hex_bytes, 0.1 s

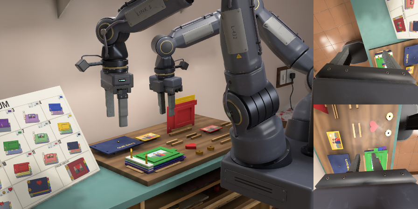R 29 358 1371, 5 100 5, 70 0 -72, 32. L -110 289 1058, 0 100 0, -40 0 92, 96. Base. Camera 519, 0 24 97, 100 2 0

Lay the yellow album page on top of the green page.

91A7327F3800800800D0080080080080080080020C800800800
